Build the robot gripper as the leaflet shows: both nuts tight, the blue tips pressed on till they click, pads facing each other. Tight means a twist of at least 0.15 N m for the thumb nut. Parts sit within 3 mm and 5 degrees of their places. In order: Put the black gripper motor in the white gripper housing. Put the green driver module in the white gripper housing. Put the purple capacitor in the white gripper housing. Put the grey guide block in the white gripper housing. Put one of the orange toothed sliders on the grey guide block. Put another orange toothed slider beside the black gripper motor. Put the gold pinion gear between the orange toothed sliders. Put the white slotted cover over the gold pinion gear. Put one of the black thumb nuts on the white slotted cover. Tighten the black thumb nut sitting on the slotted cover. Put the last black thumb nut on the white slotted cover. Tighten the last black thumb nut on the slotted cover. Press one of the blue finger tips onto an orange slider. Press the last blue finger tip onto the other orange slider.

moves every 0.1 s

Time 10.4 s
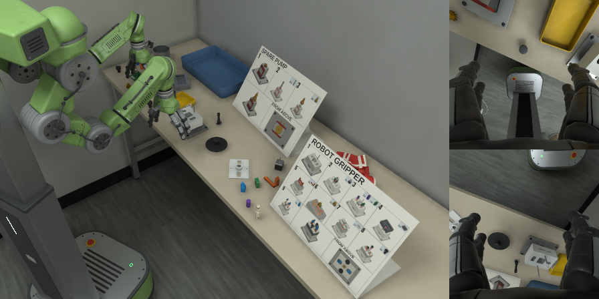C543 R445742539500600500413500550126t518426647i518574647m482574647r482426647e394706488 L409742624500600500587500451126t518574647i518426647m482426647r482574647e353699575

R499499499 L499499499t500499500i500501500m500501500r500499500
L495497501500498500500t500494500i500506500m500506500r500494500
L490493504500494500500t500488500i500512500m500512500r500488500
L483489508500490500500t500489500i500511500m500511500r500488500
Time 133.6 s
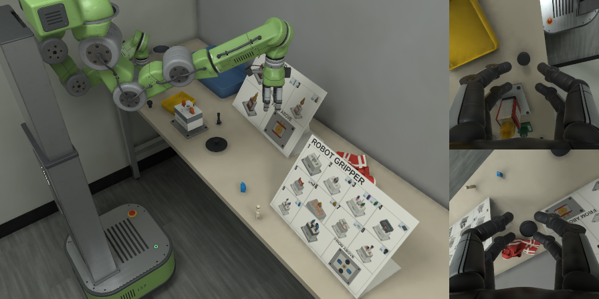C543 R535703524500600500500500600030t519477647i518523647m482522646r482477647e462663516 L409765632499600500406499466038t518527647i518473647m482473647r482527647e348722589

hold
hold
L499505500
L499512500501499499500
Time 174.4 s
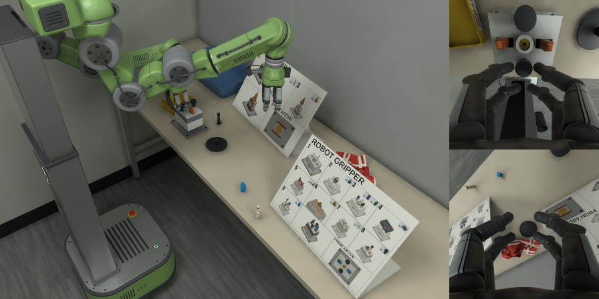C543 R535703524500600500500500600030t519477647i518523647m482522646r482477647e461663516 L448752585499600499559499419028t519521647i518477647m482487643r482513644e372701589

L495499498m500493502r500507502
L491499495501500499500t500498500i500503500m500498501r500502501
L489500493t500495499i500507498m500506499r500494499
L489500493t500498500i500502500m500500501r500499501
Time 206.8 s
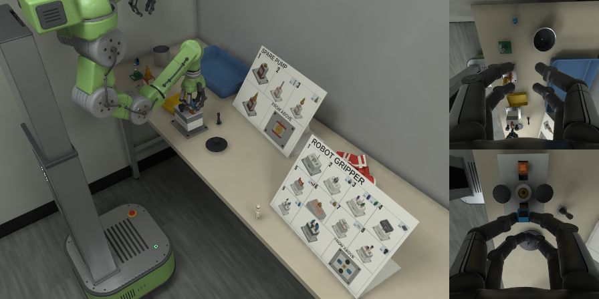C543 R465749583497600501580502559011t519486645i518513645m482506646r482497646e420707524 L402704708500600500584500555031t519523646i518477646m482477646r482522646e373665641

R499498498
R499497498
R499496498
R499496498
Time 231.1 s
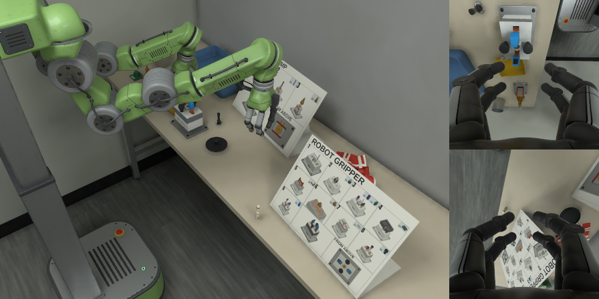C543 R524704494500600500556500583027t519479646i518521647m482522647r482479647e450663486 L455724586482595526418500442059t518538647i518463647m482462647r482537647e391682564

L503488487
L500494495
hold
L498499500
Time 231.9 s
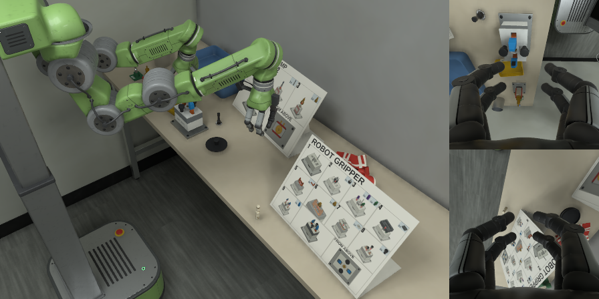C543 R524704494500600500556500583027t519479646i518521647m482522647r482479647e450663486 L456721582482595525419500442059t518538647i518463647m482462647r482537647e392678563

hold
hold
hold
hold
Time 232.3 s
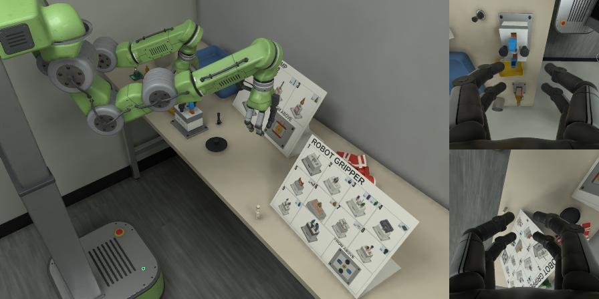C543 R524704494500600500556500583027t519479646i518521647m482522647r482479647e450663486 L456721582482595525419500442059t518538647i518463647m482462647r482537647e392678563

done
